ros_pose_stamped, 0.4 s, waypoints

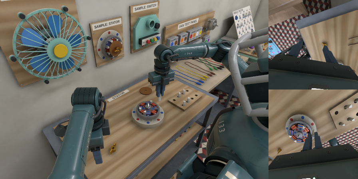R 448 -65 135, -1 -1 -100, -33 -94 1, 10. L 371 329 158, 0 0 -100, 87 -50 0, 70. Base. Camera 39 463 642, 60 -54 -59, -67 -74 -1
right_pose: {position: {x: 0.4485, y: -0.0647, z: 0.1347}, orientation: {x: 0.986, y: -0.169, z: -0.003, w: 0.004}}
right_gripper: {position: 0.0103}
left_pose: {position: {x: 0.3710, y: 0.3290, z: 0.1583}, orientation: {x: -0.866, y: -0.500, z: -0.001, w: 0.000}}
left_gripper: {position: 0.0702}
base: {forward: 0.0000, left: 0.0000, turn_left: 0.000}

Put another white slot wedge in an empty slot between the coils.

right_pose: {position: {x: 0.4489, y: -0.0486, z: 0.1318}, orientation: {x: 0.981, y: -0.193, z: -0.001, w: 0.000}}
right_gripper: {position: 0.0003}
left_pose: {position: {x: 0.3709, y: 0.3286, z: 0.1582}, orientation: {x: -0.866, y: -0.500, z: -0.001, w: 0.000}}
